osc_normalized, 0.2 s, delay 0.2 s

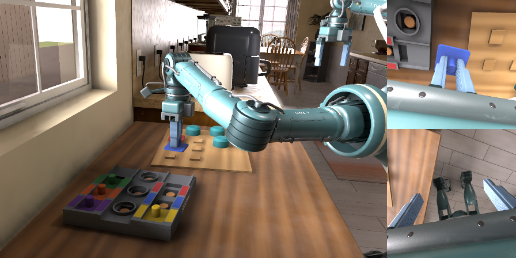R 414 -47 298, 0 0 -100, 0 -100 0, 110. L 299 582 101, 1 0 -100, 77 -63 1, 17. Base. Camera -530 900 416, 87 -39 -30, -39 -92 4

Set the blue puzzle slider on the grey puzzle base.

[0.000, 0.000, 0.000, 0.000, 0.000, 0.000, -1.00, -0.192, 0.059, -0.109, -0.001, -0.009, 0.033, 0.77, 0.000, 0.000, 0.000]
